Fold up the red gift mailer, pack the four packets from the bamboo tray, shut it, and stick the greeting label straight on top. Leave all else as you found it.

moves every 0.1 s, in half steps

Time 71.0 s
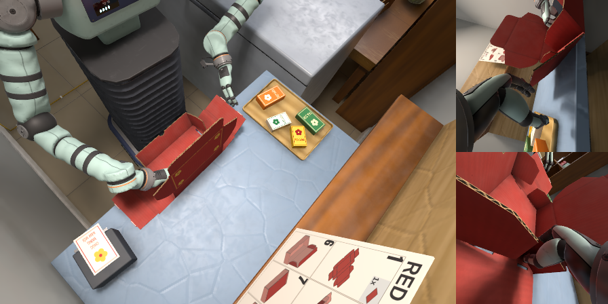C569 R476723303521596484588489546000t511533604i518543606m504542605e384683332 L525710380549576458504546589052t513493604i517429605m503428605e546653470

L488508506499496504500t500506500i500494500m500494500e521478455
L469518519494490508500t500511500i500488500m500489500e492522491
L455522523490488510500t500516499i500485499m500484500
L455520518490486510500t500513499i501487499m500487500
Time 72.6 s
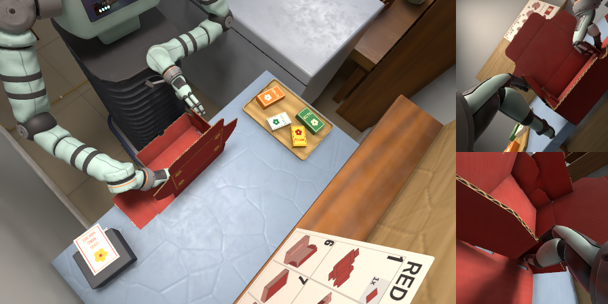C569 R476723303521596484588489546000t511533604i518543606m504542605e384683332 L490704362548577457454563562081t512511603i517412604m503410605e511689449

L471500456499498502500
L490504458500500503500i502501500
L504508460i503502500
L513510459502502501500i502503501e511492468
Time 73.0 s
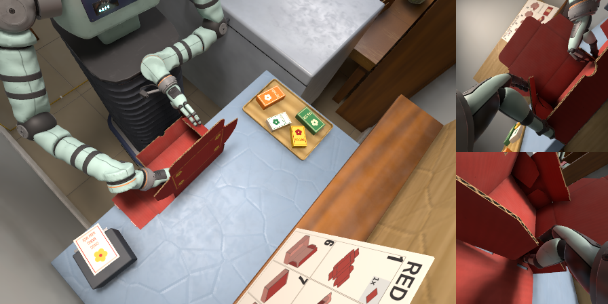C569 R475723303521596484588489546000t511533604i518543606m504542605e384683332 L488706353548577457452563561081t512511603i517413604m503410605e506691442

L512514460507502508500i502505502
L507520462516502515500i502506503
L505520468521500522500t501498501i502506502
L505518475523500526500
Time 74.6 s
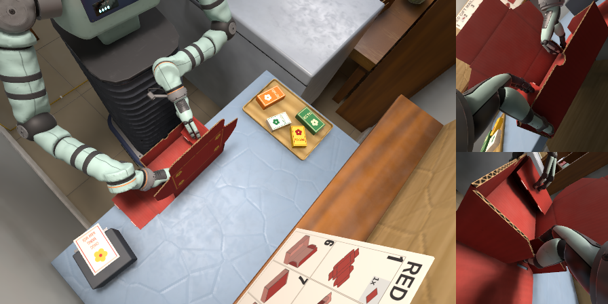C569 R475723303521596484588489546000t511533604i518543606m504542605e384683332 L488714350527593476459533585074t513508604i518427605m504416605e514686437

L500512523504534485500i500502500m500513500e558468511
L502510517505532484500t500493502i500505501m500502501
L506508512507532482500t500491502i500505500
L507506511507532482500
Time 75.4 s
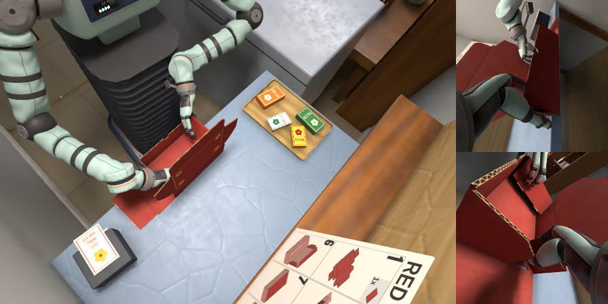C569 R476723303521596484588489546000t511533604i518543606m504542605e384683332 L491716353538586466514531594060t513499606i518431606m504421606e535670435

L521502484509530479500t500499500
L525502482509530479500t500498500i500504500m500501500
L528502481508530481500m500502500
L528502481508528481500i500504500
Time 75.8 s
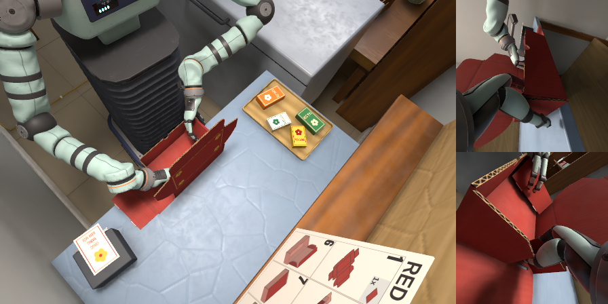C569 R476723303521596484588489546000t511533604i518543606m504542605e384683332 L495717350542582462537523590057t513497606i518433606m504421606e541660430

L529504480509528482500t500499500
L533508478511526480500m500501500
L537510476509524479500t500499499i499504499e512450469
L535510476508522481500m500501499
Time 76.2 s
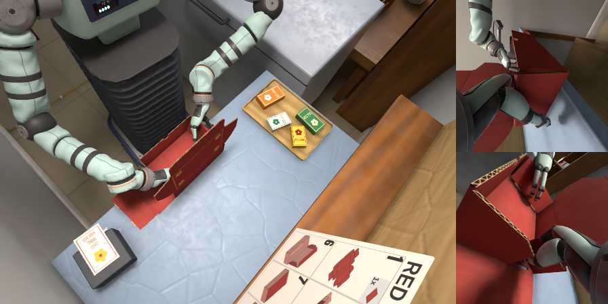C569 R476723303521596484588489546000t511533604i518543606m504542605e384683332 L503718345547577457559509580054t513495606i518435605m504423606e545649424

L521506486506514489500t500498499i499504499m500502499
L507502495t500496500i500505500m500503500
L503500497t500494500i500507500m500504500
Lt500493500i500508499m500505500
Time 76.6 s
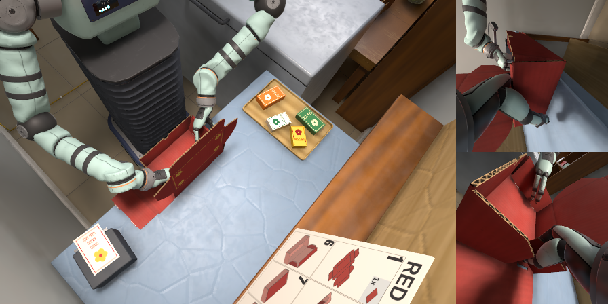C569 R476723303521596484588489546000t511533604i518543606m504542605e384683332 L505719344547577457562505578046t513491605i518439605m504426605e545646422

Lt500496499i500505499m500501500
Lt499492499i500498500m499512500
Lt499481500m499508503
Lt501475497m500516496
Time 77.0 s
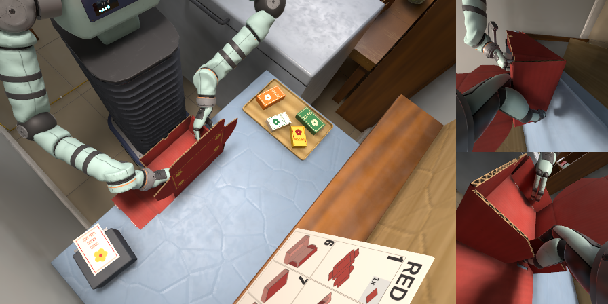C569 R476723303521596484588489546000t511533604i518543606m504542605e384683332 L505719344547577457562505578029t512478605i518437605m503436607e545646422

Lt502476495i500508501m500516495
Lt503478493m501516494
Lt504473488m500515493
Lt504473488m501514493
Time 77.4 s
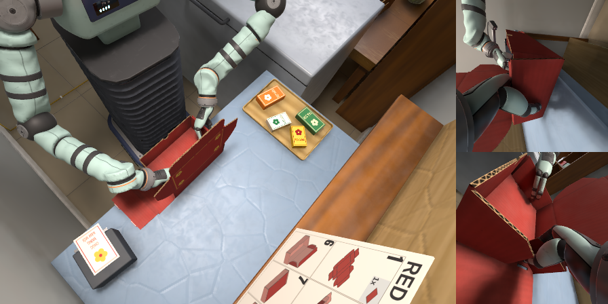C569 R476723303521596484588489546000t511533604i518542606m504541605e384683332 L506719345548577457562505578008t513466604i518445606m503447602e545646422

Lt504473486m501514492
Lt504473485m501514492
Lt504473485
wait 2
L493506492
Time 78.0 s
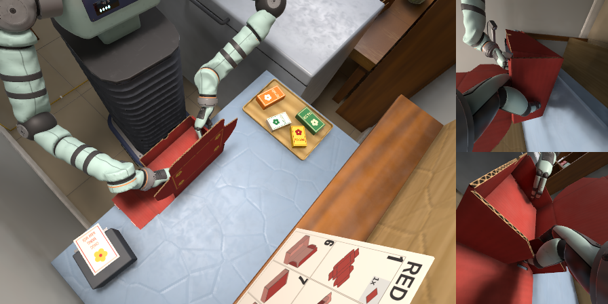C569 R476723303521596484588489546000t511533604i518542606m504541605e384683332 L506719345548577457562505578006t513465603i518445606m504448602e546646422

L493516492
L492522494
L495528493
L495528493
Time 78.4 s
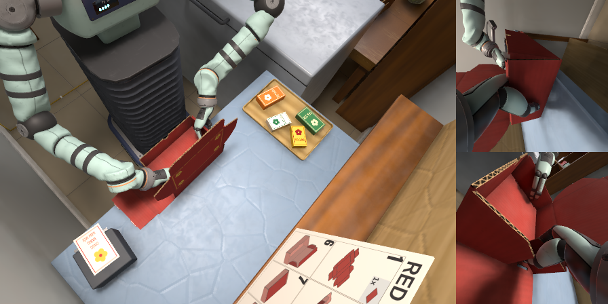C569 R475723303521596483588489546000t511533604i518542606m504541605e385683332 L505720345547577458561505579006t510466603i518445606m504449601e545647422

hold
hold
hold
L499528492t504501501i500504499m499494504
L499530492t504495499i500508498m499495504
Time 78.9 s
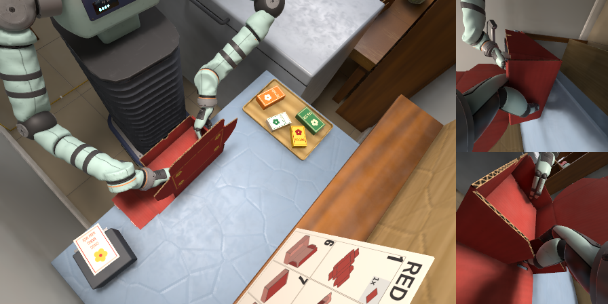C569 R475723303521596483588489546000t511533604i518542606m504541605e385683332 L505721345546578459561506579006t509466603i518446606m504449601e545647422

Lt505489496i499511496m500497503
L502526494t505484494i499509497m500501500
Lt505485495i499505498
Li500504499m500501500
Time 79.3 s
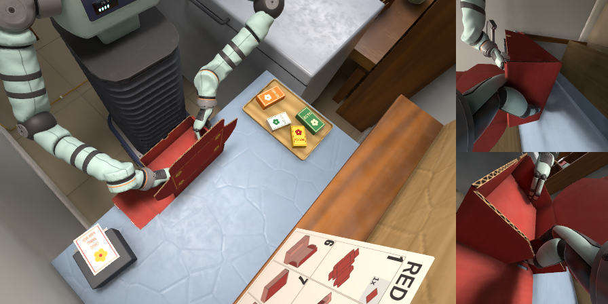C569 R475723303521596483588489546000t511533604i518543606m504541605e385683332 L504721345545579459561505579008t508470604i517452604m504447604e545647422

hold
Lt505486496
R497522497t504525488i498483492m500492496 Lt506484495i500505498
R497512497t501509497i499494498m500497499 L504520495t507474488i499511494m500504498
R500502497t500499500i500501500m501500500 L504518495t508467483i499516492m500506497
R501500498t500499500i500501500m501501500
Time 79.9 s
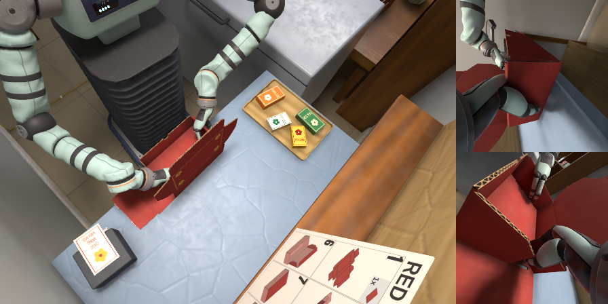C569 R475723303520597484588489546000t511531605i518543606m503542606e384683332 L505721345545579460561505579005t508469604i517453603m504450602e545647422

Rt500499500i501504501m500502500 Lt508467483i500516493m500504499
Rt500499499i500504500m500503499
R500496497t501496499i500505498m500507499 Li500516492
R497468497t501490499i500515499m500512500 L504516495
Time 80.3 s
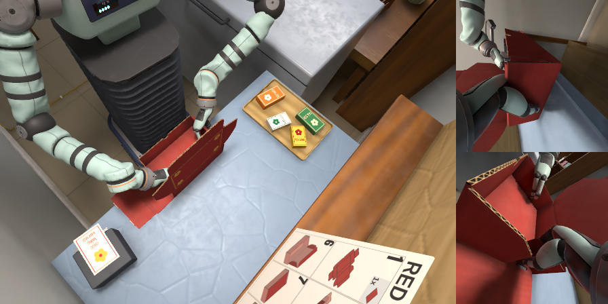C569 R475722303520597483588490546004t511528604i518545606m504546605e384683332 L504721345545580460561505579004t508468604i514453604m504451603e545647422

R493436499t502483499i500518499m500513500
R485428503t502478499i500520500m500514501
R472436506t501483500i500516500m500516500
R450446511t500493500m500514500e451486494
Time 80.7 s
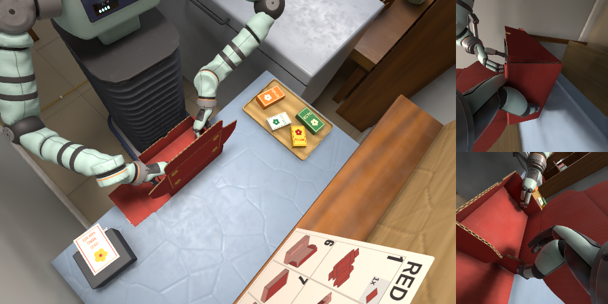C569 R471708304520597483588490546044t513508604i518566605m504563605e378678327 L504721344545579459562506578003t508467604i516453604m504450603e545647422

R433458516501502498500t499499501m500509500
R433476510498510490500
R442488502495516481500
R443496497492520475500
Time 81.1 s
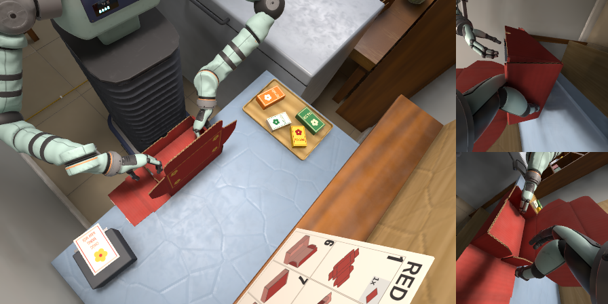C569 R457701306526594480590484540052t512507605i518571605m504571605e363679334 L504721344545579459562506578003t508467604i516452604m504450603e545647422

R441500496490524474500
R438500496491524472500e447524601
R440500495491524472500
R443504495489526473500
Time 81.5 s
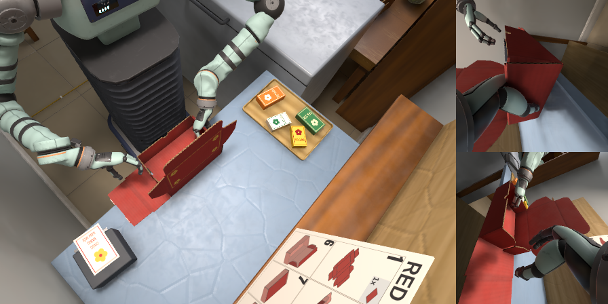C569 R445701305540586468591467526052t512507605i518571605m504571605e351683354 L504721344545579459562506578003t508467604i516452604m504450603e545647422

R445510494490524474500
R451526491492518481500
R462544487496512489500
R473570483498506496500e513512531
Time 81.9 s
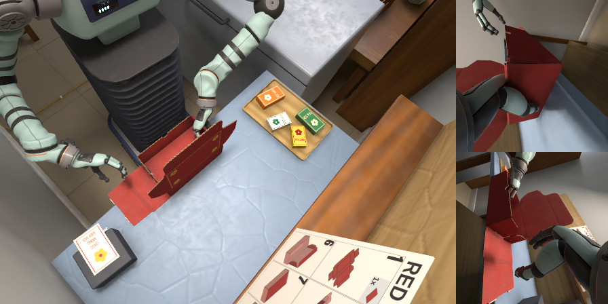C569 R435704303547577458588455516052t512507605i518571605m504571605e346684370 L504721344545579459562506578003t508467604i516452604m504450603e545647422

R483590483e528518520
R500584490e534520509
R514566496e533518504
R511538499e522512502
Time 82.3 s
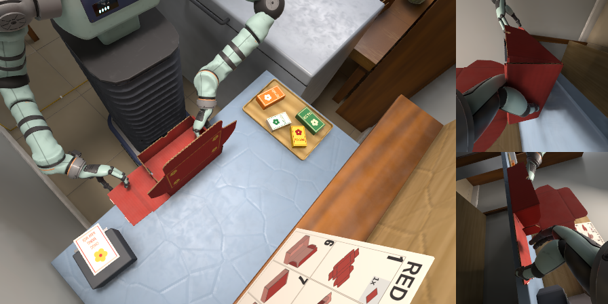C569 R433724301548576456587454515052t512507605i518571605m504571605e353688373 L504721344545579459562506578003t508467604i516452604m504450603e545647422

hold
hold
hold
hold
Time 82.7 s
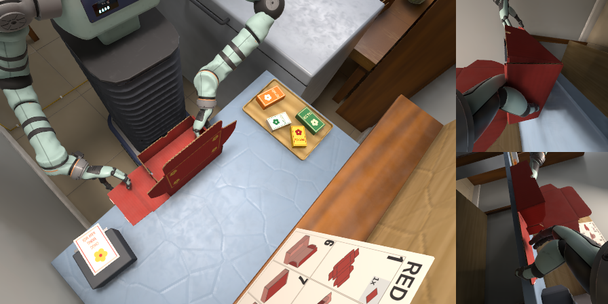C569 R434725301547577456588454515052t512507605i518571605m504571605e354689373 L504721344545579459562506578003t508467604i516452604m504449603e545647422

hold
R501498498
R500498497
hold
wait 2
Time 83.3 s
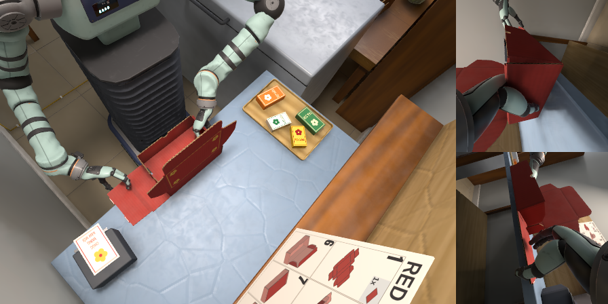C569 R433725300547577456588454515052t512507605i518571605m504571605e354689373 L504721344545579459562506578003t508467604i516452604m504449603e545647422

R512490492500506500500
R521478484500512500500
R520464488500510500500
R517450495
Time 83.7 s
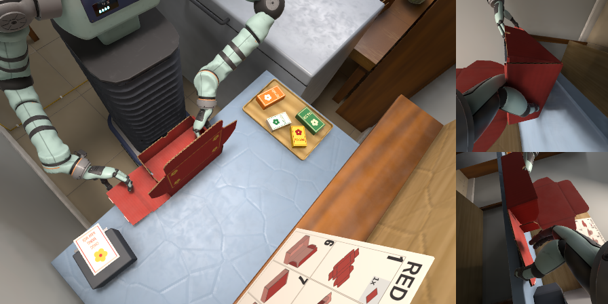C569 R437719298544577453589454509053t513505605i518571605m504571605e355689373 L504721344545579459562506578003t508467604i516452604m504450603e545647422

R524436499t500502500
R536430503e505500484
R540430517e515506494
R543436532t500504500e522510505
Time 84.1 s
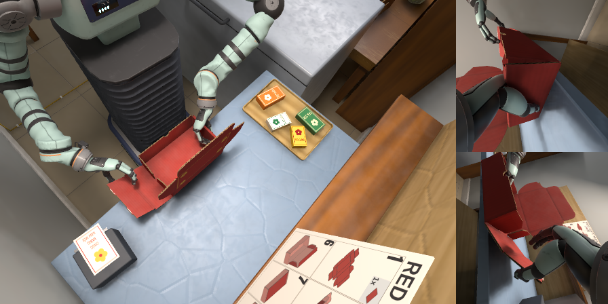C569 R443704301544577453589455509054t512504604i518571605m504571605e355689370 L505721344546578459562505579003t508467604i516453604m504450603e545647422

R552448544t501505500e533516514
R556460548t501506500e544518522
R556474548e547518528
R550484543t501505500e535512521
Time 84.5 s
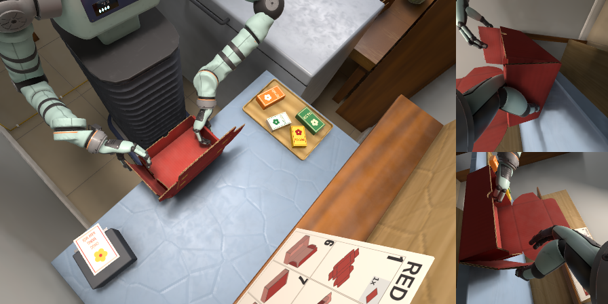C569 R455697311544577453589455509051t512508604i518571605m504571605e364693375 L505721344546578459561505579003t508467604i516453604m504450603e545647422

R531492525e517506508
R507496503t502503500e498500493
R480492476e468488466
R457486452e449478448
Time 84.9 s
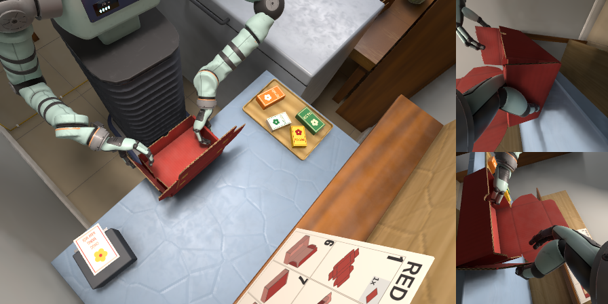C569 R455695311544577453589455509050t513509604i518571605m504571605e363692372 L505721344546578459561505579003t508467604i516452604m504450603e545647422

R441482437t501501500e444470445
R437480431e446468449
R445490437504508495500t500499500
R456502446509516492500t499498500
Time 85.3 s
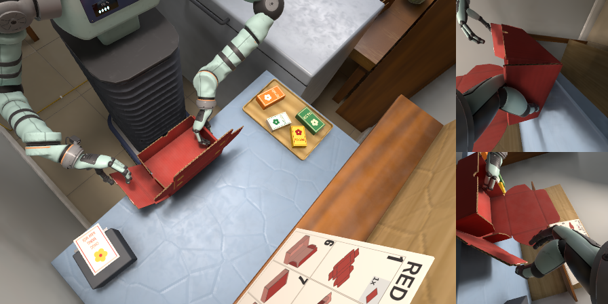C569 R441692296545577454588452505049t514510604i518571605m504571605e352686363 L504721344546579459562505579003t508467604i516452604m504450603e545647422

R467512455512520489500
R473520460513524487500t499498500
R476524465514528486500
R480526468515528484500
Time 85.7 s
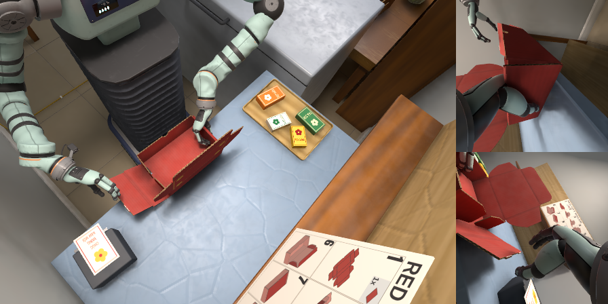C569 R434697287545577454581443483051t513508604i518571605m504571605e352687366 L504721344546579459562505579003t508467604i516452604m504450603e545647422

R483536473510520488500e524516525
R488548483505512494500
R495556491503508497500
R500556497
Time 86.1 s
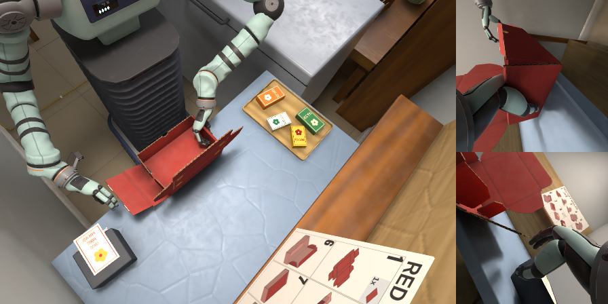C569 R432709284545576453576440474051t513508604i518571605m504571605e356690369 L504721344546579459562505579003t508467604i516452604m504450603e545647422

R502534501
hold
R502500501
hold
R503500503500498503500
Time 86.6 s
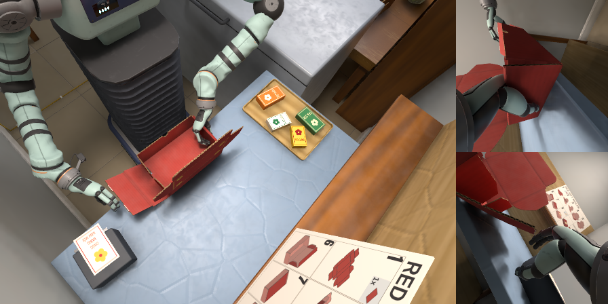C569 R432712284544577453576440474051t513508604i518571605m504571605e357690370 L504721344546578459562505579003t508467604i516452604m504450603e545647422

R517506514499496504500
R530508524495492506500
R534490528490484510500e506502499
R536468529487476513500e497496485
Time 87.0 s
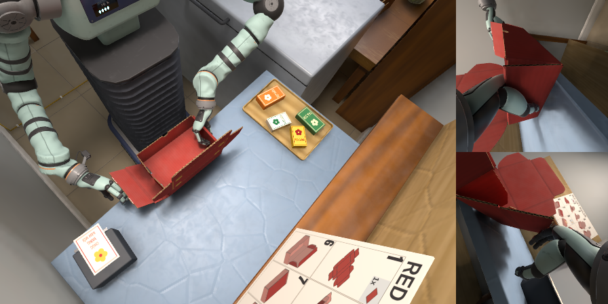C569 R438711289544577453581444485051t513508604i518571605m504571605e358690371 L504721344546578459562505579003t508467604i516452604m504450603e545647421

R537456530487474516500
R537456530486474517500
R542460531485474516500
R546466535485472516500
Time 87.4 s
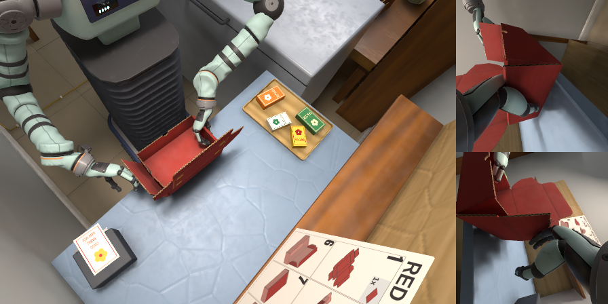C569 R446702296544577453589454508051t513508604i518571605m504571605e357689364 L504721344546578458562505578003t508467604i516452604m504449603e545647422

R549474537485472516500e511498468
R551480539485472516500e518502468
R551488542487474516500e521500468
R550496540487474516500e522500466
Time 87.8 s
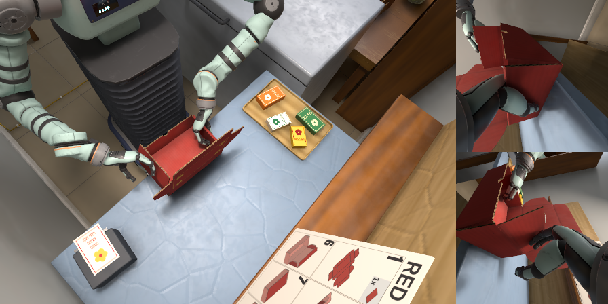C569 R457699305544577453590467530050t513508604i517569605m504571605e360689357 L504721344546578458562505578003t508467604i516452604m504449603e545647422

R543506532485472516500i501502500e521496465
R537518525483470517500e517494463
R529528515485472519500i502506501
R522538510486472517500i501506501
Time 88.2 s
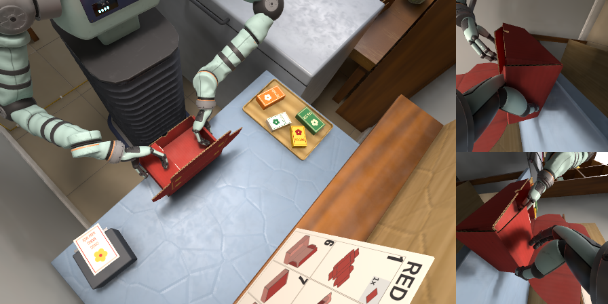C569 R464704309544577453584484552051t513507604i518570606m504571605e364688349 L504721344546578459561505579003t507467604i516452604m504449603e545647422

R515544504486474514500i501505500
R505546497489478514500
R499544492492488509500
R497540487497496503500e503504505
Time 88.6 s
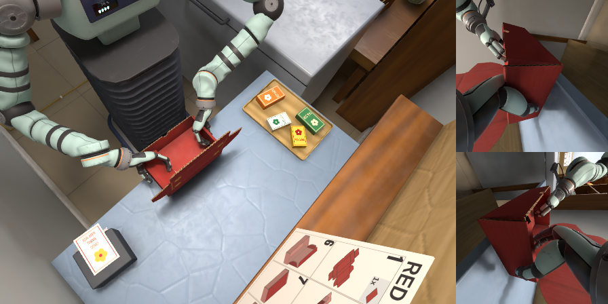C569 R465714308544577453577494564053t513507604i518575605m504571605e365686345 L504721344547579459561504579003t507467604i516452604m504449603e544647421

R494534485i501499500e503506505
R494526482i501498500e502502501
R497514487
Ri500496501
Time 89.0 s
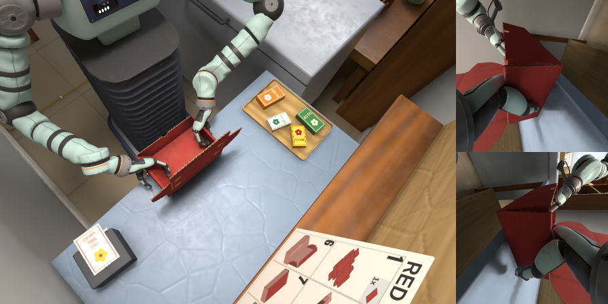C569 R464719306545577454577494564053t513507604i519575605m504571605e366686345 L504721344547579459561504579003t507467604i516452604m504449603e545647421

hold
Ri500496500
Rt500501500i500499500
Rt500515500i499502500m500488500
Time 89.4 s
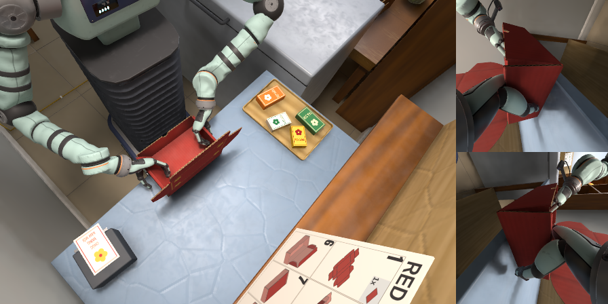C569 R464719306545577454577494564052t513508604i518574605m504571605e366686345 L504721344547579459561504579003t507467604i516452604m504449603e545647421

Rt499519501m499491502
Rt501525497i500496500m500484496
Rt502525495i500485500m500484495
Rt504525492i502490502m500484495
